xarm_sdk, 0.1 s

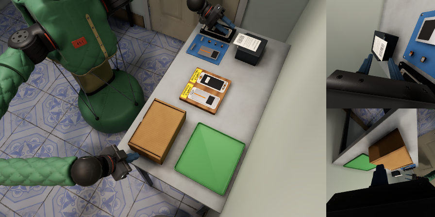R 788 -191 145, 6 68 -73, -100 9 0, 0. L 587 549 110, 86 28 -42, -40 -13 -91, 44. Base. Camera 1064 -232 996, -37 26 -89, 66 75 -6
right.set_servo_cartesian([787.8, -191.0, 145.1, -179.6, 43.0, -94.7])
right.set_gripper_position(0)
left.set_servo_cartesian([586.8, 548.8, 109.9, -114.8, -0.1, -72.0])
left.set_gripper_position(342)
base.move(0.0, 0.0, 0.0)

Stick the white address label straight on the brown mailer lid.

right.set_servo_cartesian([788.0, -191.0, 145.0, -179.7, 43.1, -94.7])
left.set_servo_cartesian([605.1, 552.7, 96.0, -114.8, -0.1, -72.0])
